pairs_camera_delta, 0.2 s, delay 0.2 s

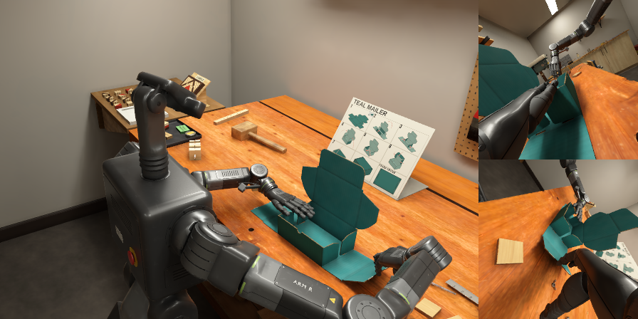R 426 336 1231, 24 75 61, -55 -41 73, 96, tips 15 -12 123, 20 93 127, 4 106 125, -13 107 122, -28 104 102. L 171 229 1547, 27 96 -6, -58 21 79, 30, tips 54 -104 75, 27 -144 97, 4 -154 102, -18 -145 97, -40 -123 85. Base. Camera 934, 0 -89 -46

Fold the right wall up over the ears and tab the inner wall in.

R: position x=-8 y=-11 z=+7 rotation rx=+2.5 ry=-1.3 rz=+1.4 thumb thumb_x=+0 thumb_y=+0 thumb_z=+0 index index_x=+0 index_y=+11 index_z=-3 middle middle_x=+0 middle_y=+0 middle_z=+0 ring ring_x=+0 ring_y=+0 ring_z=+0 little little_x=+1 little_y=-1 little_z=+0 | L: position x=-1 y=+7 z=+4 rotation rx=-0.4 ry=-0.8 rz=+1.2 thumb thumb_x=-1 thumb_y=+0 thumb_z=+2 index index_x=+0 index_y=+1 index_z=+0 middle middle_x=+0 middle_y=+1 middle_z=+0 ring ring_x=+0 ring_y=+0 ring_z=+0 little little_x=-1 little_y=+3 little_z=+3 | base forward=+0 left=+0 turn_left=+0.0
